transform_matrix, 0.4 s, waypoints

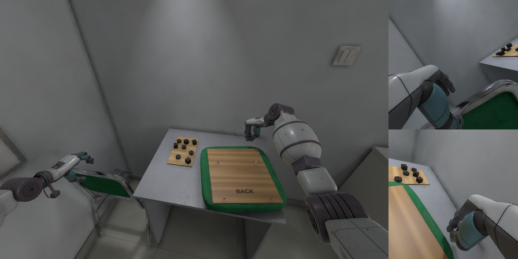R 950 -327 865, -1 1 -100, 90 45 -1, 0, tips 19 52 149, 32 64 155, 4 64 155. L 746 540 829, 49 -10 -87, -85 16 -50, 63, tips 21 -16 153, 29 -99 154, 6 -100 155. Base. Head 0 35. Camera 203 0 1462, 81 0 -58, 0 -100 0
right matrix: -0.445 0.895 -0.013 0.950 0.895 0.445 0.008 -0.327 0.013 -0.008 -1.000 0.865; gripper: 0.000; thumb: 0.019 0.052 0.149; index: 0.032 0.064 0.155; middle: 0.004 0.064 0.155
left matrix: -0.188 -0.852 0.488 0.746 -0.982 0.161 -0.097 0.540 0.004 -0.498 -0.867 0.829; gripper: 0.063; thumb: 0.021 -0.016 0.153; index: 0.029 -0.099 0.154; middle: 0.006 -0.100 0.155
base: 0.000 0.000 0.000
head: 0.001 0.619

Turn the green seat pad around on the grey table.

right matrix: -0.448 0.894 -0.002 1.001 0.894 0.448 0.004 -0.328 0.004 0.000 -1.000 0.814; thumb: 0.024 0.077 0.138; index: 0.030 0.046 0.146; middle: 0.006 0.055 0.150
left matrix: -0.189 -0.852 0.489 0.745 -0.982 0.161 -0.098 0.540 0.005 -0.499 -0.867 0.829
